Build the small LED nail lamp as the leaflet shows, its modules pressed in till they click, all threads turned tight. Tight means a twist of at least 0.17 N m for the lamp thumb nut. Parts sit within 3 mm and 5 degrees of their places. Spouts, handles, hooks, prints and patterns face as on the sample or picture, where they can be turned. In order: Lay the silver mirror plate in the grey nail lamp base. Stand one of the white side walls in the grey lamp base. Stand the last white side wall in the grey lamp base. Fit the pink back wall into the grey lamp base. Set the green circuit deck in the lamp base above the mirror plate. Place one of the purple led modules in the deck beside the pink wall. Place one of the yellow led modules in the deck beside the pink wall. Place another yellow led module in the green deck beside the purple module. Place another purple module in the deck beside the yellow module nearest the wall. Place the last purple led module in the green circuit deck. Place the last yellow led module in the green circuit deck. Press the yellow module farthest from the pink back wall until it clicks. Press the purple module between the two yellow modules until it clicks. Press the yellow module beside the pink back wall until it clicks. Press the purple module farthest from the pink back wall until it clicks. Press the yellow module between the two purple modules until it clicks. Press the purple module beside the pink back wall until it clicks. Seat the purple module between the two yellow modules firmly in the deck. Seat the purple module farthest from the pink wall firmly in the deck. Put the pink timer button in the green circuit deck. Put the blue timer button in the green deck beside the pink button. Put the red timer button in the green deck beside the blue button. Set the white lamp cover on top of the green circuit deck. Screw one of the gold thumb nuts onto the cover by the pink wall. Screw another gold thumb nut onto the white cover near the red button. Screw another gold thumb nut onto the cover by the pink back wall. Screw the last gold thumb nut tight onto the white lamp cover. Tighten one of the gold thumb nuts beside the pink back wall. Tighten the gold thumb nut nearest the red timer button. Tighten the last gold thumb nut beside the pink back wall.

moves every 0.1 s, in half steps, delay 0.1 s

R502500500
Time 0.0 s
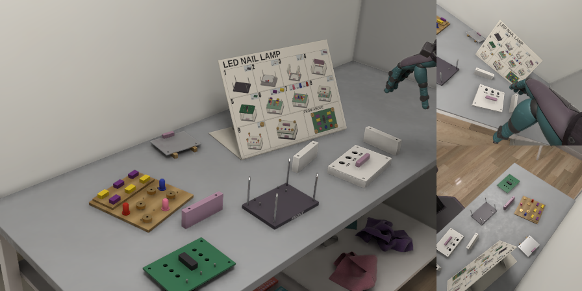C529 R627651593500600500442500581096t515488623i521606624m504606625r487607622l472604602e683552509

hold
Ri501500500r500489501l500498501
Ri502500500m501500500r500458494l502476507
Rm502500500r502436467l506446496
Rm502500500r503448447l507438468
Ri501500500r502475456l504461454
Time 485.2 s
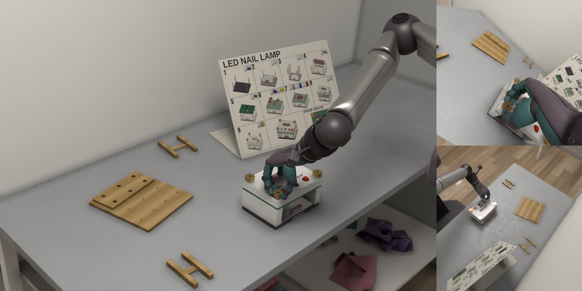C529 R544695543501600500425500566017t516531624i524563625m506563625r490543556l478541551e617610592

R500492498t501505499i499497500m500497499
R500488500498492500500t500499500i500501500m500501500e511498506
R500488500498454500500t500498500i500502500m500502500e542474518
R500490500498410500500t500497500i500503500m500503500e571448527
R504496501500378502500i500502500e578416525
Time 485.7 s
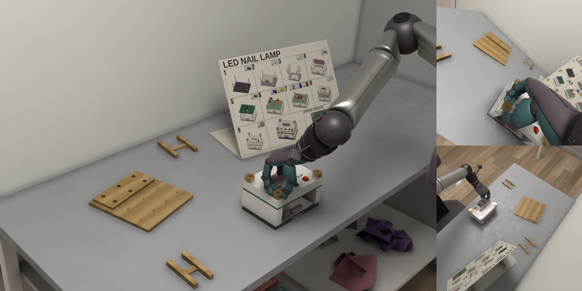C529 R544694543501600500421501562021t515529624i524564625m506565626r490543556l478541551e619609592

R507500503500366502500e554392505
R507500503500378502500
R504498501498394502500m500501500r500499502l500499501e473366458
R502496500498410500500t500499500i500501500r500497503l501497503
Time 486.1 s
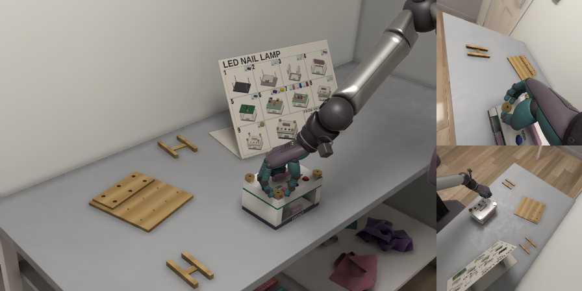C529 R544695543501600501400501499024t515527624i524566625m506567626r490543556l478541551e628594594

R498494502498416502500
R493490506499406504500r500499502l501499502e364368350
R493486506497392505500r500500502l500500501e377420364
R500488502498374500500r500500502l500500502e395474393
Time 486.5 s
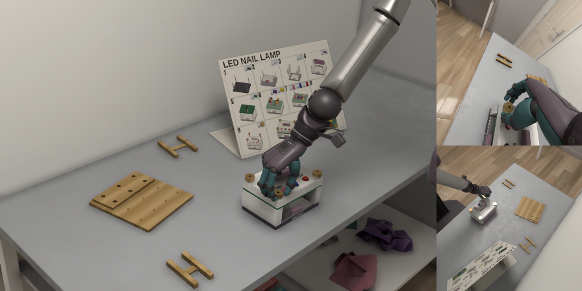C529 R545695543501600501410501456026t515527624i524567625m506568626r490540559l479539553e612570578

R506494501499362496500r500500502e407514421
R509498502501354496500r500500502
R509502502501352496500t499501500i500499501m500497500r500500505l500500505
R509504502501382496500i500496500m500494499
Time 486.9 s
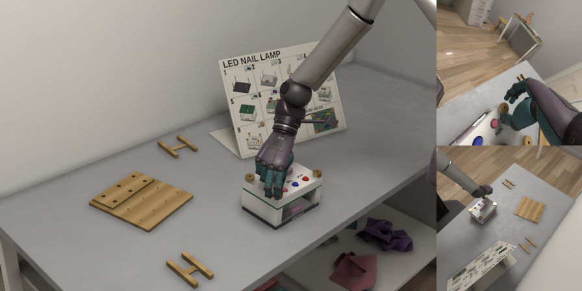C529 R543694543498600500468499405027t515525624i524567625m506568626r490540561l478539555e597568564

R509508502502428498500t500499500
R506508501t500502500i500498500m500499500
Rt501507498i500498499m500499499r500501499l501501499
R504502499500530500500t501512497i499496498m500497498r500500497l501501497e507494507
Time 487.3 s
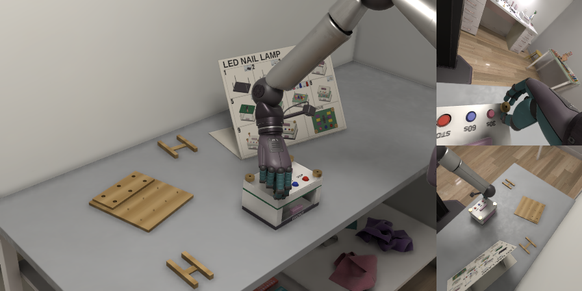C529 R544694544500600500519500402023t515526624i524564625m506563625r490540566l478539560e589574559

R504500499500578500500t501513497i499494498m500495498
R506500499498618500500r500500497l501500497
R505498497498640500500r500500497l501500498e568454545
R504498497498644500500r500500497l501500498
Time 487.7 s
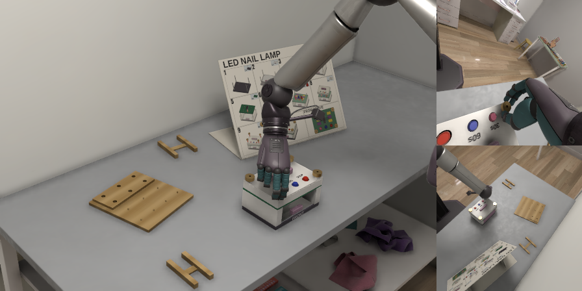C529 R544695544500600500488500401018t514529624i523563624m506562624r490540563l479539557e593571562

R502498498500640500500t503512497r500500497l500500498
R504502497500628498500i499497499r500500497l500500498
R507502494499612496500l500500498
R507500496499598496500m500499500r500501498l500501498e646644648
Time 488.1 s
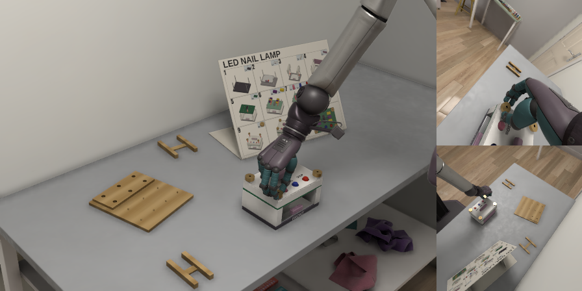C529 R544695544499600500422499437018t514528624i523561624m506561624r490540559l479539554e607568573

R505496497500590498500t504513497i500498500e622656618
R502494500500598502500m500496499l500501499
R500494498501614504500t505510497i500496499m500494498r499501499l500501499
R498494498501618504500
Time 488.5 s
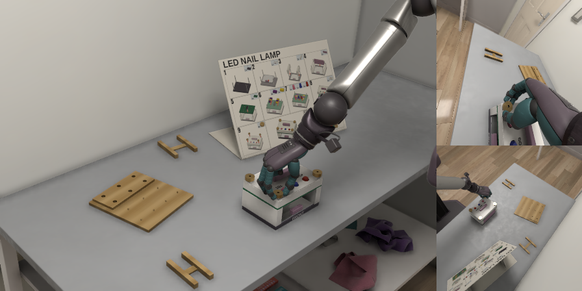C529 R544696543502600500401502485017t513531623i523563625m506564625r491541558l479541552e626589592

R498494498501608504500
R498494498503588504500r500501499l500501499e448568484
R499494496502570502500
R499496496502552502500t503512497i499494499m500493498r500502499
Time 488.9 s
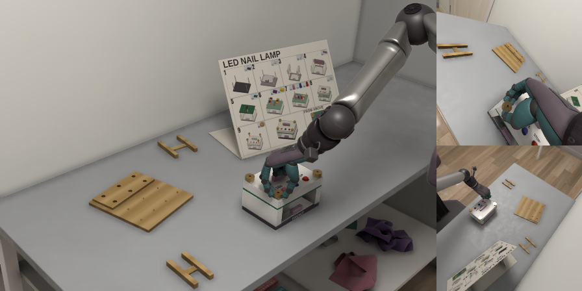C529 R544695544501600499410501543017t515530624i524563625m506563625r490542557l478541551e624606594

R500496498500540502500
R500496498500526502500
hold
R500496498500506500500
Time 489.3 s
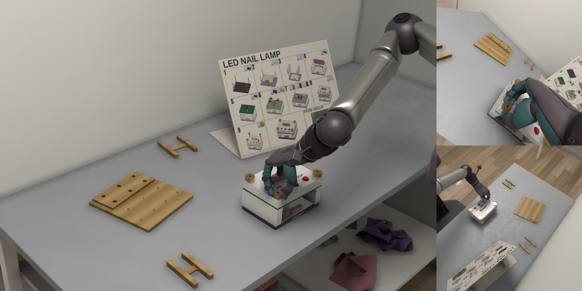C529 R544695544500600500423500563017t515530624i524563625m506563625r490543556l478542551e618610592

hold
hold
hold
R502492498t502508498i499496499m500496498
R502490500500492500500t501502500i500499500m500499500
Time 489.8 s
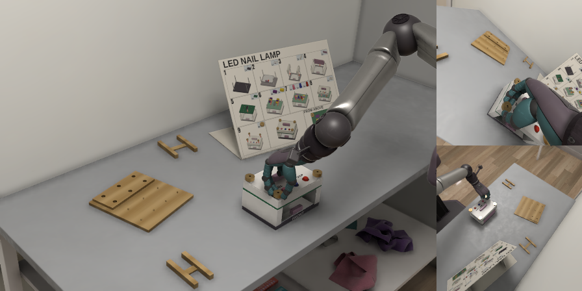C529 R544695544500600500425500567017t515530624i524562625m506562625r490543556l478542551e617610592

R500490500500454500500t500499500i500501500m500501500e540472518
R502492500500410500500t500497500i500503500m500503500e571446529
R502494500500378500500t500497500i500504500m500503500e578424525
R506498501500366500500
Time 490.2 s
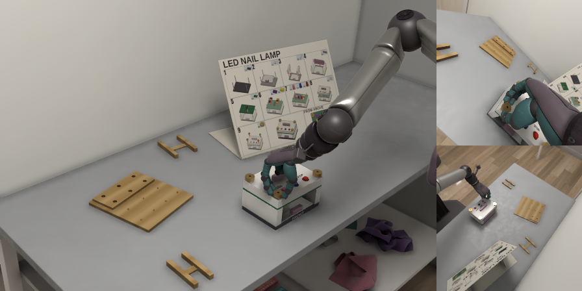C529 R544694543501600500414501551021t515528624i524563625m506564625r490543556l478542551e622607593

R504498501498376502500i500503500m500502500r500499501l500499501
R504496501498394502500r500499502e473358457
R502496502496410503500r500497504l501497503
R496494503499416504500r500498506l501498505e381342375
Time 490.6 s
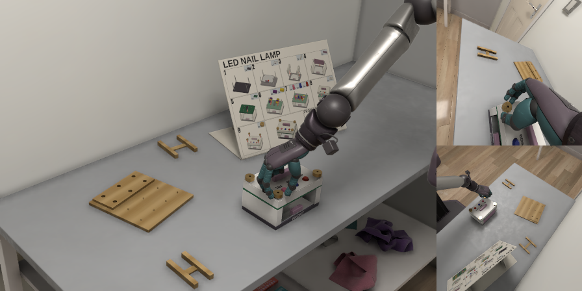C529 R545695543502600501401502484026t515526624i524568626m506567625r490542557l478541551e626589592

R493492506499406504500e362368350
R493488506499392504500l500500503e372418361
R500490502498374500500r500500502l500500502
R506492501499362496500r500500502
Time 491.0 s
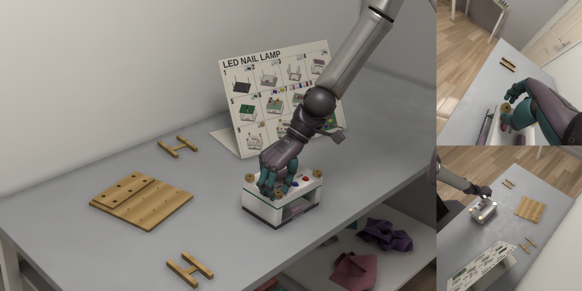C529 R543695543498600501422499437028t515525625i524568626m506568625r490540562l478539556e607567573

R511496502501354496500l501500502
R511500502501352496500t499504500i500497500m500497500r500500503l501500502e420554447
R509504502501382496500t500505500i500494500m500495500r500500502
R507508503501428496500t500505500m500495500l500500501
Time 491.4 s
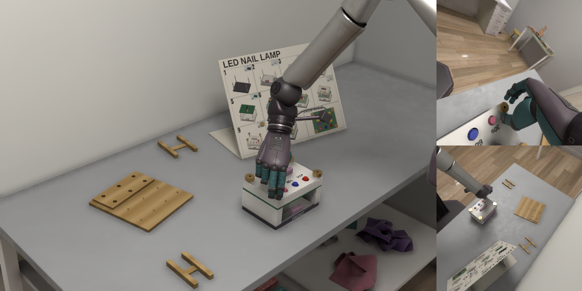C529 R543694543498600500489500401026t515526624i524568626m506567625r490540565l479539558e594570562

R506510501t500501500i500499500m500499500
Rt500505499i499498499m500499499r500500499
R504504499500530500500t501510497i499495498m500497498r500500497l500500497
R504500497500578500500t502513496i499494498m500494497l501500497
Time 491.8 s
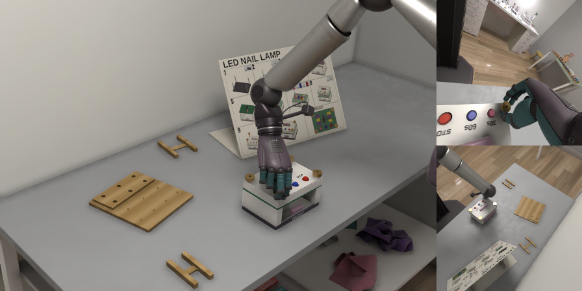C529 R544695544500600500520500402020t515529625i524564626m506564625r490540566l479539559e589575558

R504498497500618502500m500495498r500500497
R504498497498640502500t502513496i499494498m500495498r500500497l501501498e571454547
R504498497498644502500l501501498
R502498498498640500500i499495499m500496499r500500497l500500498
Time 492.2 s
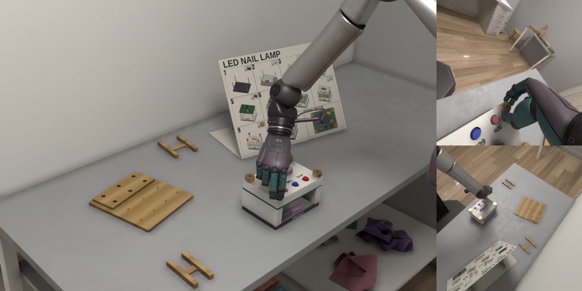C529 R544695544500600500469500405018t515529624i524563625m506562624r490540562l479539556e596569564

R504500497500628498500r500500497l500500498
R507502494499610496500
R507500496499596496500m500498499r500501497l500501498e644644648
R505496497500586498500e620654619
